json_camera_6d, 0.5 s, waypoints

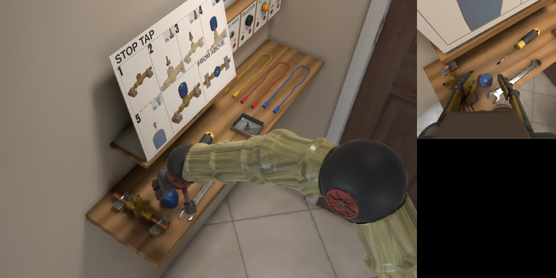R -100 127 1179, -20 27 94, 91 -30 28, 57. Camera 1040, 3 -67 -74
{"arm": {"position": [-0.100, 0.127, 1.179], "rotation": [-0.360, -0.914, 0.186, 0.912, -0.303, 0.276], "gripper": 0.057}}

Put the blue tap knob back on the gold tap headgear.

{"arm": {"position": [-0.103, 0.159, 1.212], "rotation": [-0.303, -0.934, 0.190, 0.933, -0.250, 0.260], "gripper": 0.057}}
